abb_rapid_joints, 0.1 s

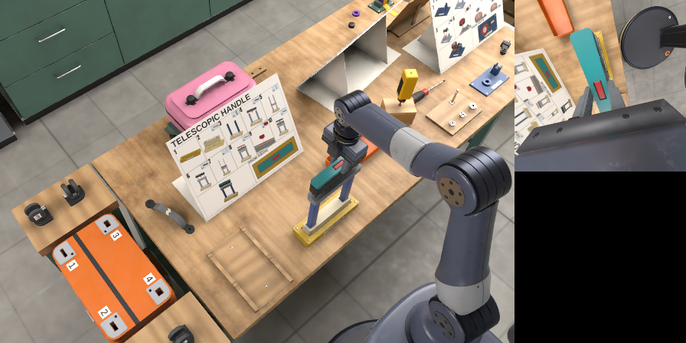R joints 9 28 79 0 73 80, 511 -74 1127, 0 0 -100, -100 -1 0, 29. Torso joints 587. Base. Camera 94 544 2189, 42 -35 -84, -64 -77 0
MoveAbsJ [9.5,27.9,79.3,0.0,72.7,79.8], vmax, fine, tool0;
g_MoveTo 29.2;
Set_torso [587.4];
Set_base [0.0,0.0,0.0];

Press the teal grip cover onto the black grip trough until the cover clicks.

MoveAbsJ [9.4,28.0,79.7,0.0,72.1,79.9], vmax, fine, tool0;
g_MoveTo 0.0;
Set_base [-0.1,0.1,0.0];
